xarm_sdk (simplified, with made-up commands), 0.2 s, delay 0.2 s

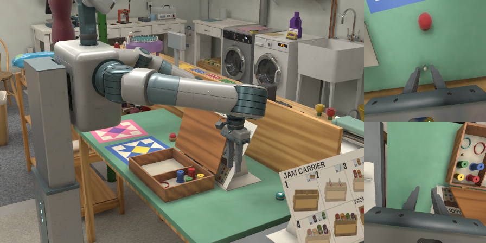R 509 -295 143, 0 0 -100, 0 100 0, 39. L 747 356 36, 0 0 -100, 0 100 0, 36. Base. Camera -477 -1597 913, 47 81 -34, 87 -50 0
right.set_servo_cartesian([509.4, -295.1, 142.7, 179.9, 0.1, -179.7])
right.set_gripper_position(262)
left.set_servo_cartesian([747.3, 356.1, 36.1, -179.9, -0.1, 179.9])
left.set_gripper_position(239)
base.move(0.0, 0.0, 0.0)

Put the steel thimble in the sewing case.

right.set_servo_cartesian([509.1, -295.0, 142.6, 179.9, 0.1, -179.8])
left.set_servo_cartesian([748.3, 356.9, 15.6, -180.0, -0.2, 180.4])
base.move(-0.1, 0.1, 0.0)
